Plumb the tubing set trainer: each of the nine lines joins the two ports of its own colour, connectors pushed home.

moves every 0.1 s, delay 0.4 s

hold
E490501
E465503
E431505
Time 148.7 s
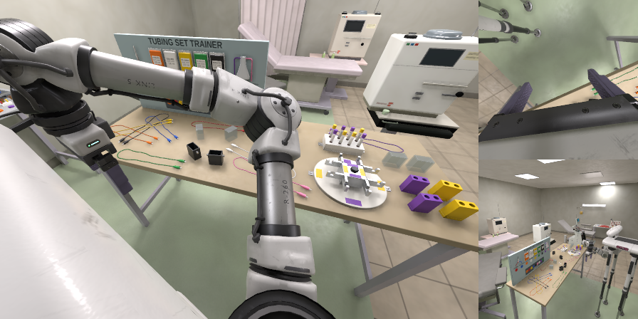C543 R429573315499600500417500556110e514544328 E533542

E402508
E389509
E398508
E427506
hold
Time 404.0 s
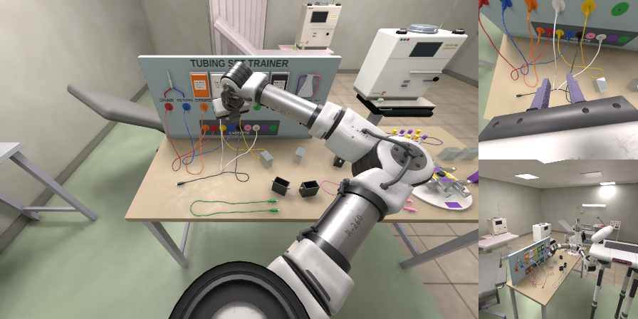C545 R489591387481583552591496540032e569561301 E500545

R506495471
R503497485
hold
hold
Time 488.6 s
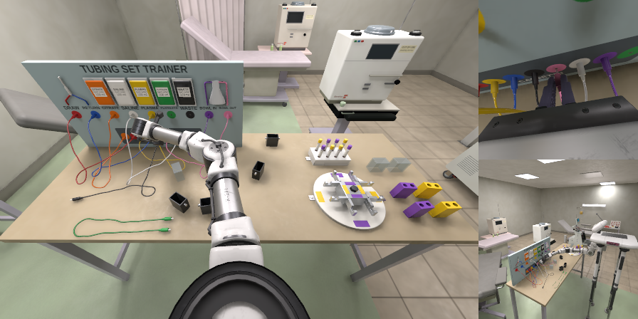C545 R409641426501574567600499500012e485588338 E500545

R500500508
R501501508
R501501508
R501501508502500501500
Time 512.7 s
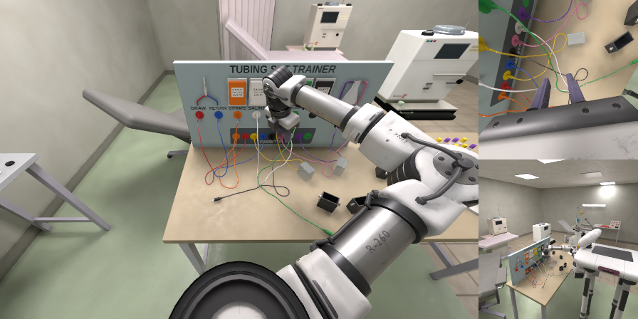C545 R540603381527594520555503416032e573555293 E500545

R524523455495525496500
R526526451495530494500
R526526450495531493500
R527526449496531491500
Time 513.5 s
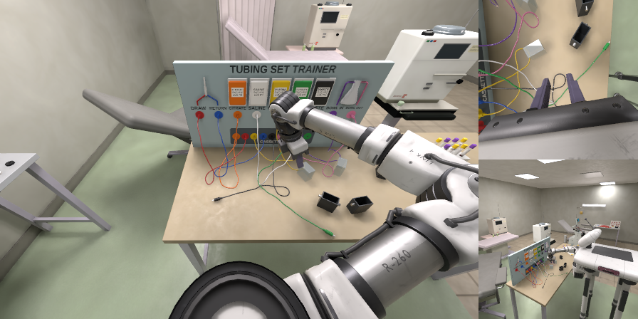C545 R552616358538592499515493401032e578555282 E500545

R524529454500527484500
R520531461500521486500
R515532470500514490500
R509529482
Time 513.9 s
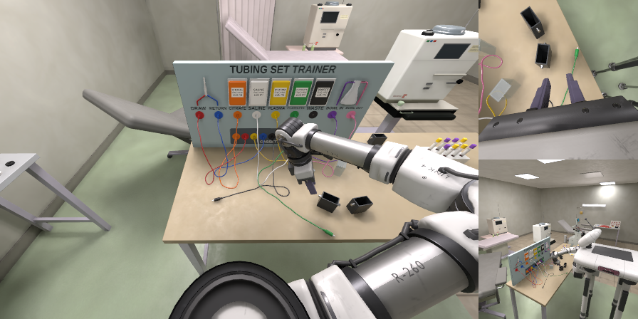C545 R563627337548585478472491404032e580552275 E500545

R504523493500502498500
R501513499
hold
hold
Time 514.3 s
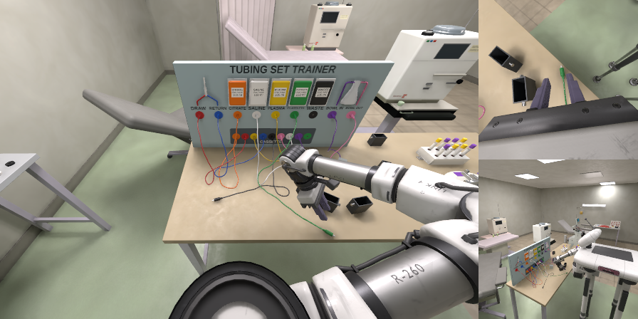C545 R571639321554575463444499417032e582556273 E500545

hold
hold
R506508496500500501500
R512516492
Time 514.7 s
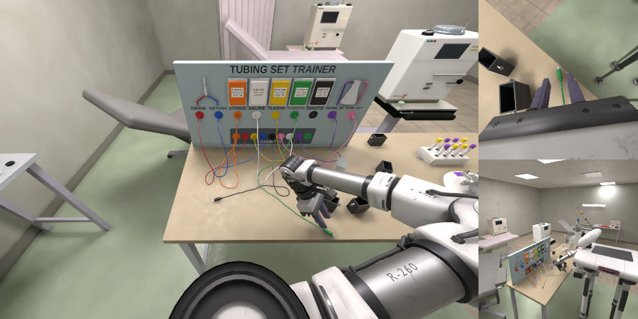C545 R572645319555574462443500418032e583560274 E500545

R515524490
R512526491500499500500
R507524494
R503517498
R501509500
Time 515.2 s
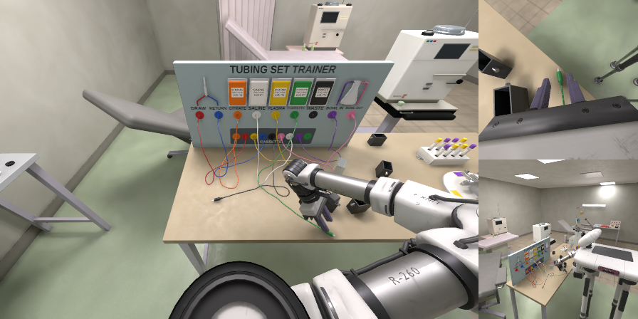C545 R576651317555575462443500418032e584562271 E500545

R500504500
hold
hold
hold
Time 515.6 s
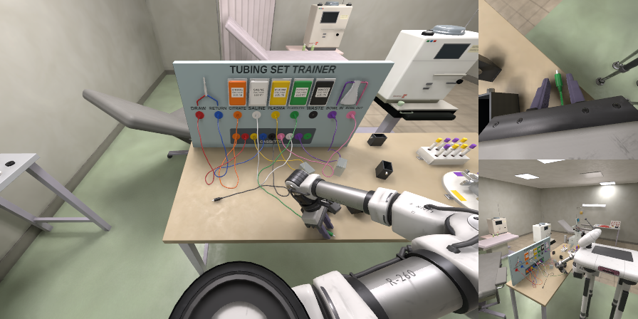C545 R577658315555574462443500418032e585566271 E500545

R500502500500500501468
hold
R500501500
hold
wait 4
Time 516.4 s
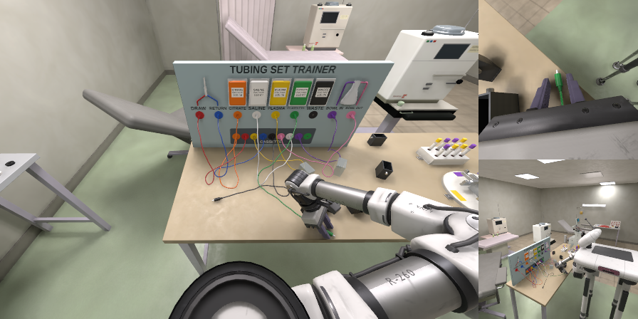C545 R577658315555575462443500418018e584566271 E500545

hold
R500486499
R499469500
R494452505500499500500
R488444510500496500500
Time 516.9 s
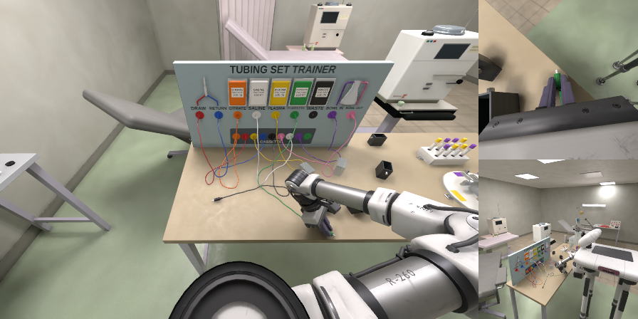C545 R577658315555575462443500418012e585566271 E500545

R480442518500491500500e490469502
R474445524500487500500
R469450531499484500500
R468453536499482499500
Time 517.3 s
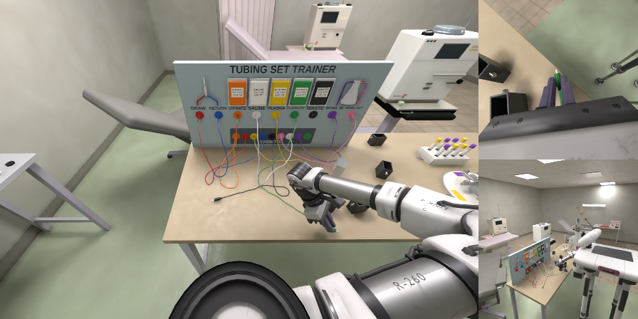C545 R576644317555575463444500417012e583555269 E500545

R470457541500482499500
R473458545500481500500
R477460550500480501500
R480462553500479500500
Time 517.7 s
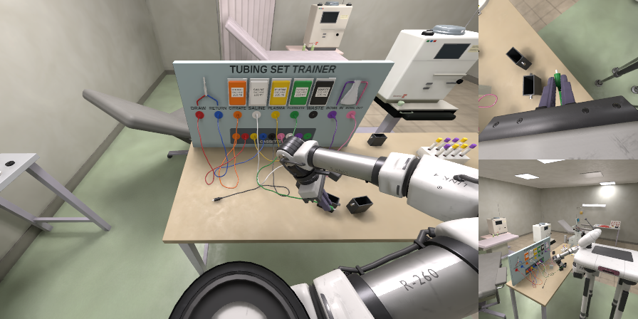C545 R567625325560575472458500409012e579547272 E500545

R483464556501478500500
R486465559501478500500e487496520
R491466561501478500500e493509522
R496470562500478500500e494511521
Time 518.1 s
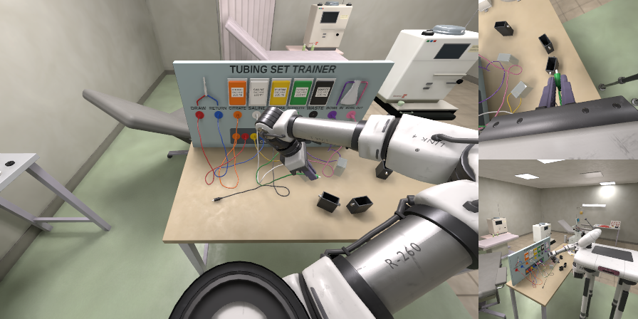C545 R556607343565575488483499401012e572539281 E500545

R506475563501479500500e495509517
R517479562502481499500e499517516
R530488558502482500500e505523512
R541498553501483500500
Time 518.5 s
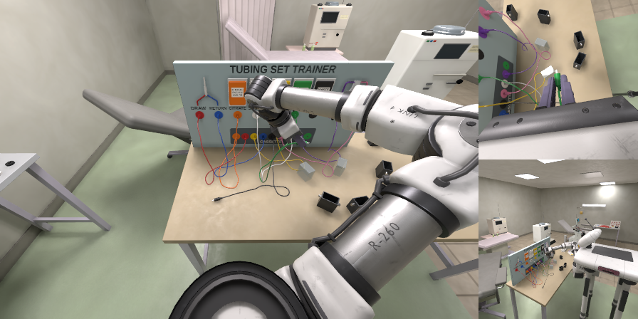C545 R550593366566575508513500401012e566537290 E500545

R549507547501484500500
R552515540500485499500
R552527532500487499500
R550537524500490500500
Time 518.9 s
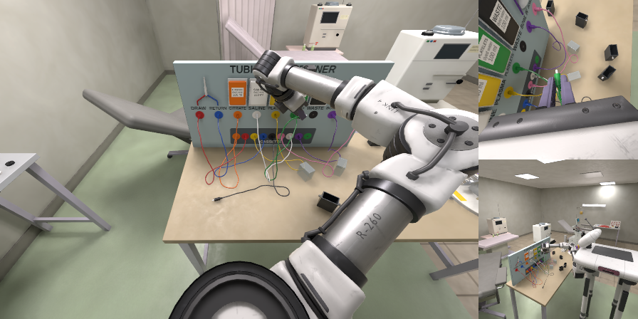C545 R558584393560575528542500409012e566545298 E500545

R546547515501491500500
R540553509501491500500
R529557507501484500500
R518558507500477500500
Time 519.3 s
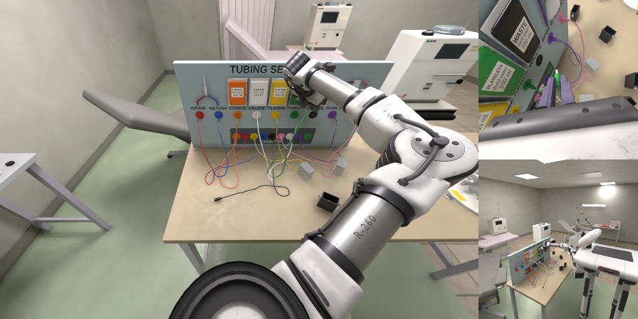C545 R577592409554575538559499419012e569554298 E500545

R507554508500471500500
R499549508500468500500
R494543509500468501500
R492538511500469501500
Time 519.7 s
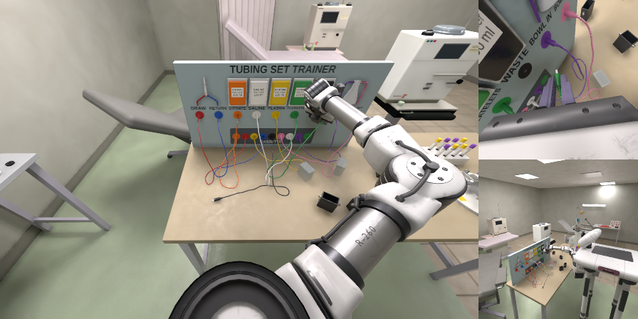C545 R591612413546575548573499431012e576568294 E500545

R491530514501473500500
R492523515501478500500
R493516512501483500500
R495510509500487500500
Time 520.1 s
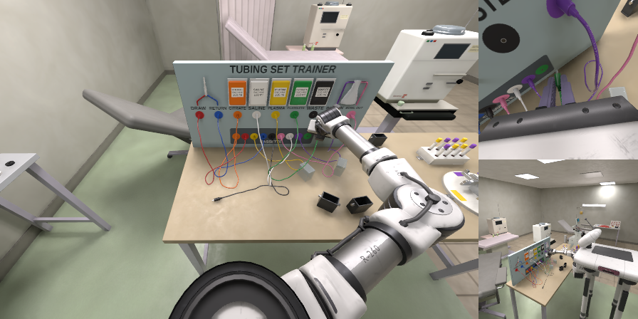C545 R591630416525575561593499463012e579578290 E500545

R497505505500493499500
hold
hold
R500499499500500500500
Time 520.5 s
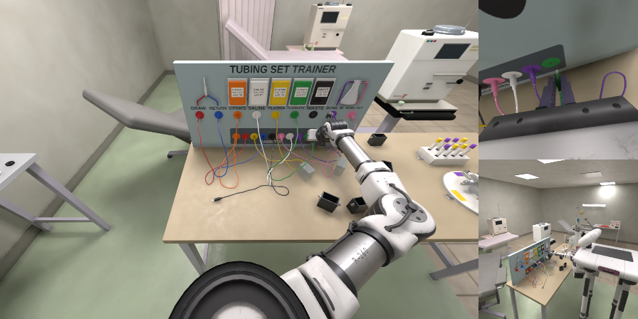C545 R588640421504575566600500494012e577588292 E500545

R500500500
R500500500
hold
hold
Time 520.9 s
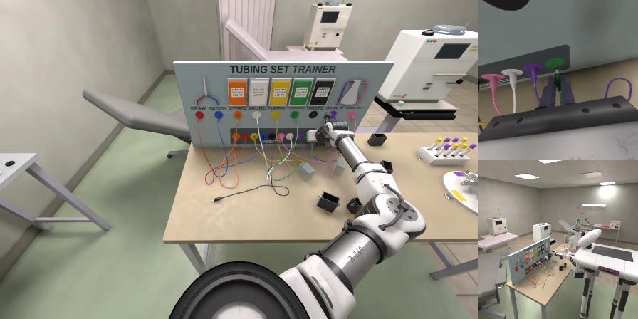C545 R587641422500575567600500500012e576589294 E500545

R499500504
R498500508
R498500509
R499500507
R501500506
R500500506
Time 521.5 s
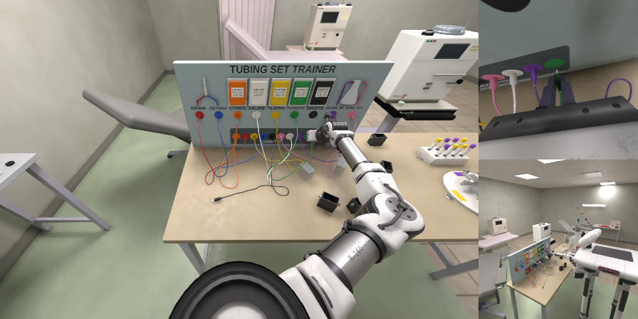C545 R587641423500575567600500500012e576590294 E500545

R500500506
R500500506
R500500507
R500501508
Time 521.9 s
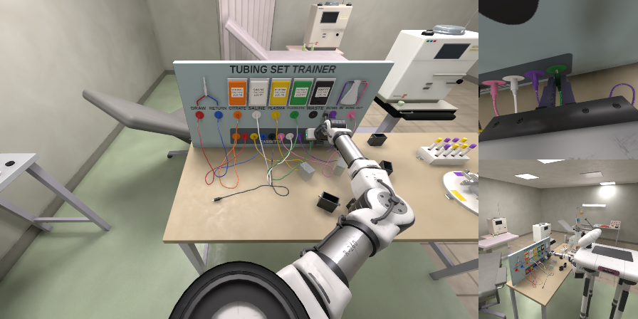C545 R587641426500575566600500500012e574590298 E500545

hold
R500501507
R500501507
hold
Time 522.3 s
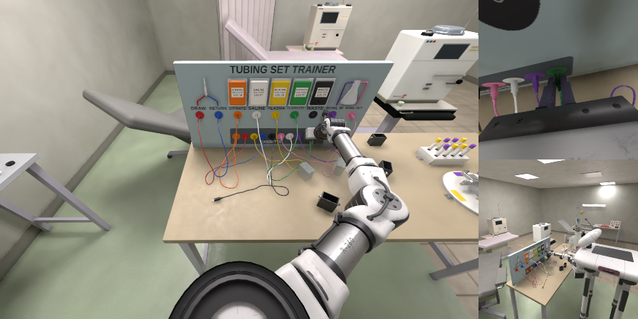C545 R587641428500576565600500500012e572590300 E500545

hold
R500501509
R500501511
R500501512
R500501512
R500502512
R500502512
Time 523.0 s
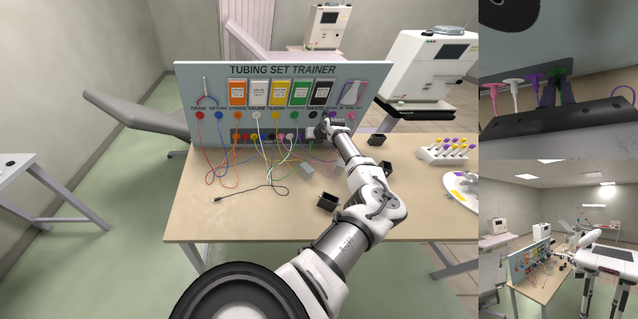C545 R587641428500576565600500500012e572590301 E500545

R500502513
hold
hold
R500500507
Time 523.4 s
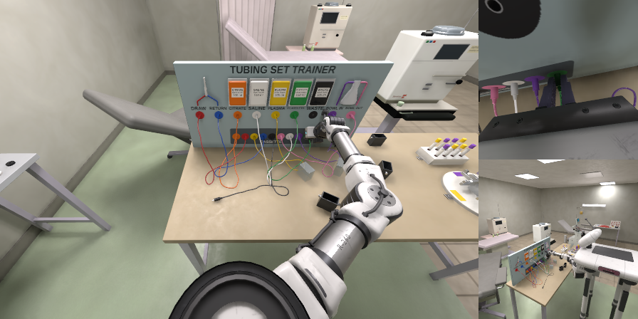C545 R587641429500576565600500500012e571590303 E500545

R500500503
R500499500
R499499499
R499499498
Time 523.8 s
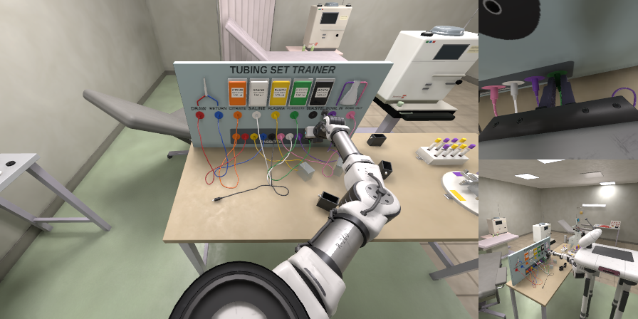C545 R587642429500577564600500500012e571590303 E500545

hold
hold
R500499498500499500521
hold
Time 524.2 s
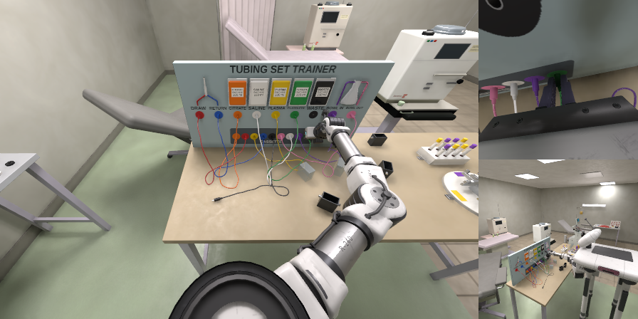C545 R587641428501575566600499500012e572590300 E500545

hold
R499499498500500501500
hold
R500500500
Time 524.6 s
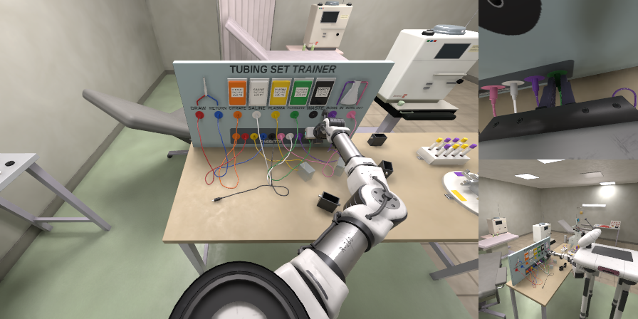C545 R587641428500575566600499500012e572590300 E500545

R500498499
R500486492
R500472483
R501457476
